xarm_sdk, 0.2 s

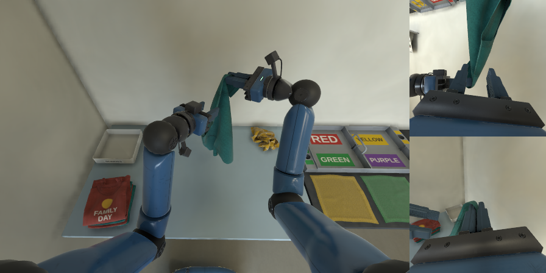R 638 -83 623, 60 78 -17, 79 -55 26, 7. L 552 -10 568, 80 -49 -34, 52 85 0, 42. Base. Head 0 50. Camera 108 1 963, 64 0 -77, 0 -100 0
right.set_servo_cartesian([638.4, -82.9, 622.9, 123.4, -71.9, 110.6])
right.set_gripper_position(63)
left.set_servo_cartesian([551.6, -10.0, 567.6, 179.7, 69.9, 148.2])
left.set_gripper_position(378)
base.move(0.0, 0.0, 0.0)
head.move(0.0, 49.9)

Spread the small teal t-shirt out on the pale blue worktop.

right.set_servo_cartesian([638.2, -83.7, 623.0, 123.2, -72.0, 110.7])
right.set_gripper_position(47)
left.set_servo_cartesian([559.1, -21.8, 565.1, 179.8, 69.9, 154.0])
left.set_gripper_position(428)
base.move(0.1, 0.1, 0.0)
head.move(0.0, 50.0)
